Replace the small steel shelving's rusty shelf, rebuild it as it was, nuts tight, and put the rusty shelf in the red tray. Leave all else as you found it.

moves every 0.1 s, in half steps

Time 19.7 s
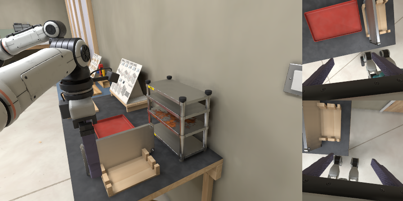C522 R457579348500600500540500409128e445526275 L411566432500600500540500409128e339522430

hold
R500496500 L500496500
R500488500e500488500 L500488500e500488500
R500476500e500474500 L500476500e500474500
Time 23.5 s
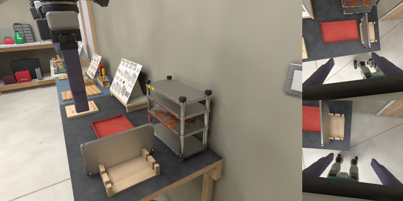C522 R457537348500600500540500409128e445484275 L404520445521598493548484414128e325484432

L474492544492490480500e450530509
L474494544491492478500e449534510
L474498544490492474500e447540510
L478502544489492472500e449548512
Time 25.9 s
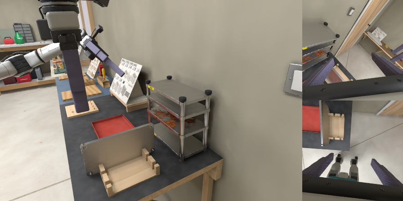C522 R457537348500600500540500409128e444484275 L463539433564546438471439426128e351534452

L568526431530518503500e570458482
L561524439532516503500e562452478
L552520450532514503500e557454476
L543516457534512502500e550452474
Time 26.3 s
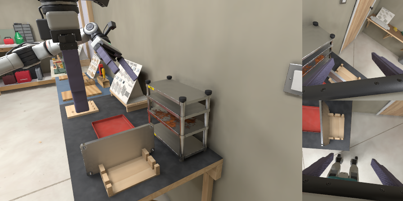C522 R457537348500600500540500409128e444483275 L476544420555562443462458418128e366524447

L537512465534512500500e542448472
L532508475532510501500e535450470
L529504485531508499500e531456472
L526502490529506499500e523460472
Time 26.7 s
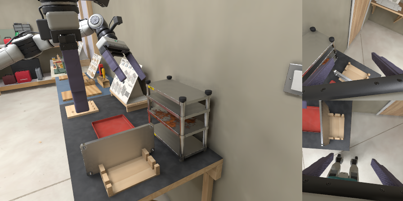C522 R457537348500600500540500409128e444484275 L483545415551574456455479413128e375514441

L521500493527504500500e519460473
L516496497525504499500e518468478
L513496500521504500500e514474479
L509496503516504499500e511476482
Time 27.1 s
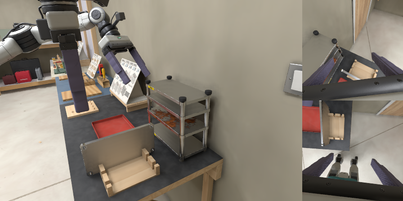C522 R457537348500600500540500409128e444483275 L486545414550580468452495412128e379506435

L509494501512502498500e506480486
R500500500 L505496503508500500500
L503498501504500501500
hold
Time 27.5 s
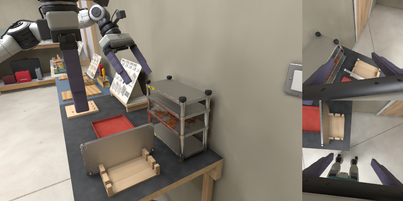C522 R457537348500600500540500409128e444484275 L488544414550582472452500412128e380503433

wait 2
R501500502
R499496511505506503500
R498490528514516504500
R500482548523528507500
